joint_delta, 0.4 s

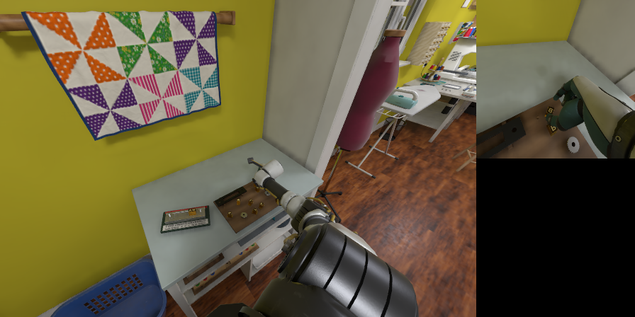R joints 8 45 58 27 -36 61, 429 -671 65, 33 15 -93, 41 -91 0, 20, tips 15 22 124, 15 72 126, 6 43 74, -10 40 66, -21 39 59. Torso joints 456. Base. Head -50 39. Camera 46 -73 770, 51 -59 -63, -76 -65 0

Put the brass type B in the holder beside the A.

R501496495492506504499t500500500i500500500m500500500r500500500l500500500 B500500500
